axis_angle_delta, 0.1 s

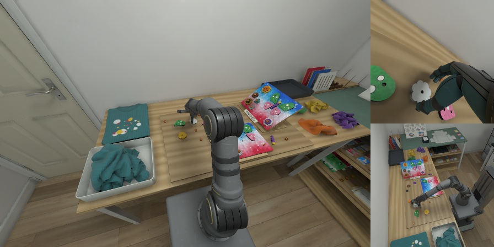R 589 -67 44, 1 0 -100, 84 -54 1, 58, tips 12 4 105, 18 74 106, 4 74 106. Base. Camera 18 139 622, 67 -17 -72, -25 -97 0

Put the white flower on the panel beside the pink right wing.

position: -0.1 0.1 -1.4; rotation: -0.78 -0.41 -0.47 0.3; gripper: 5.8; thumb: 0.0 0.0 0.0; index: 0.0 -0.1 0.0; middle: 0.0 0.0 0.0
base: 0.0 0.0 0.0
